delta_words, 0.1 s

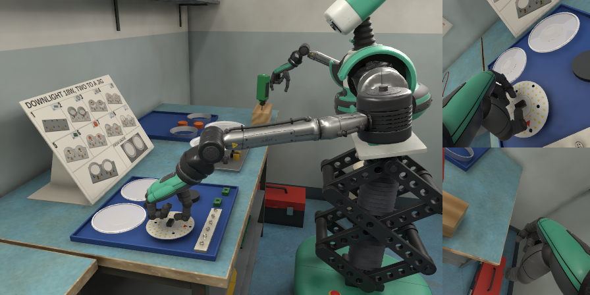R 293 330 1676, 0 100 1, -92 -1 40, 35, tips 15 13 125, 15 81 125, 6 43 74, -10 40 66, -22 39 59. L -115 419 630, 1 100 0, 98 -1 -20, 11, tips 18 -29 106, 18 -66 108, 6 -43 74, -10 -40 66, -22 -39 60. Base. Camera 1229, 0 36 93, 100 0 0

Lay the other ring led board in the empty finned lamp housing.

R right 0 open 1t501499500i501499500m500500500r500501499l500500500 L left 1 down 12 tipaway 0 close 1t500500500m500500500r500499499l500500500
